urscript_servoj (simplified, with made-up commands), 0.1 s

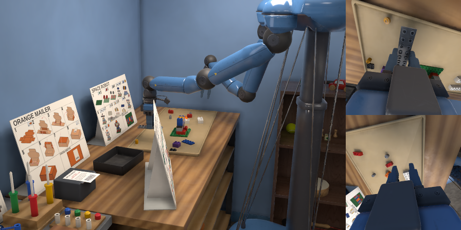R joints 40 12 112 0 -115 53, 414 -490 145, 13 -10 -99, -99 3 -13, 30. L joints -22 52 35 0 -87 21, 658 -17 91, 0 0 -100, -1 -100 0, 31. Torso joints 718. Base. Camera 251 1839 706, 15 -95 -28, -99 -15 0
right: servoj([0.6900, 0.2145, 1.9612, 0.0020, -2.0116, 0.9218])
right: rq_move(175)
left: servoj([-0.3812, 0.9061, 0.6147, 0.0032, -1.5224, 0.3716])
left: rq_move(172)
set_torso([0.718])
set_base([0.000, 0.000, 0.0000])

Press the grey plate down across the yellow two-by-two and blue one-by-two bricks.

right: servoj([0.6896, 0.2065, 1.9491, 0.0019, -1.9908, 0.9222])
left: servoj([-0.3815, 0.9161, 0.5720, 0.0033, -1.4898, 0.3718])
left: rq_move(254)
set_torso([0.742])
